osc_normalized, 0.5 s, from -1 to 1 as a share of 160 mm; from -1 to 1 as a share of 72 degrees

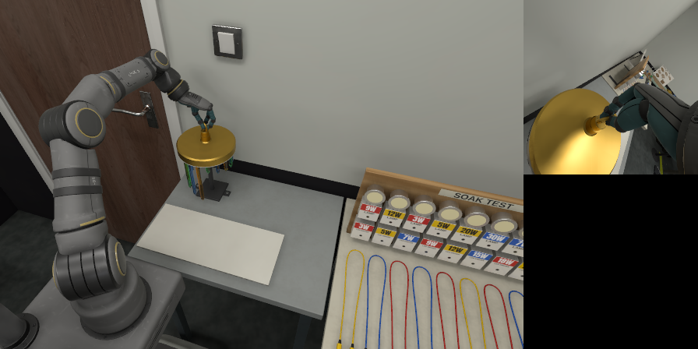R 567 4 282, 3 -3 -100, 12 -99 3, 0, tips 4 38 102, 18 35 102, 7 48 106. Base. Camera -151 -391 847, 69 21 -69, 30 -95 1

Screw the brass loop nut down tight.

[-0.015, 0.002, 0.005, 0.005, 0.016, 0.270, 1.00, -0.130, -0.214, 0.139, 0.022, 0.075, 0.044, 0.030, 0.182, 0.125, 0.000, 0.000, 0.000]
